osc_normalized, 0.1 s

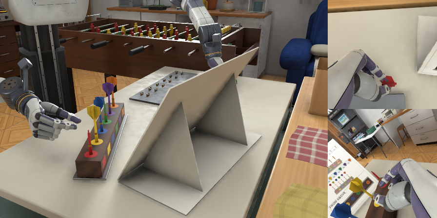R 583 -165 106, 62 73 -28, 76 -65 0, 7, tips 15 31 124, 15 63 126, 7 43 74, -10 40 66, -22 39 59. L 575 349 53, -2 -57 -82, -66 -61 44, 0, tips 15 -31 125, 17 -49 125, 6 -44 66, -9 -41 59, -21 -40 54. Base. Camera 1279 -425 448, -72 57 -40, 62 78 0

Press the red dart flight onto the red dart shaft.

[0.000, 0.000, 0.000, 0.000, 0.000, 0.000, 0.84, 0.000, 0.000, 0.000, 0.000, 0.000, 0.000, 0.000, 0.000, 0.000, 0.000, 0.000, 0.000, 0.000, 0.000, 0.000, 0.000, 0.000, 0.000, 0.000, 0.000, 0.000, 0.99, 0.000, 0.000, 0.000, 0.000, 0.000, 0.000, 0.000, 0.000, 0.000, 0.000, 0.000, 0.000, 0.000, 0.000, 0.000, 0.000, 0.000, 0.000]
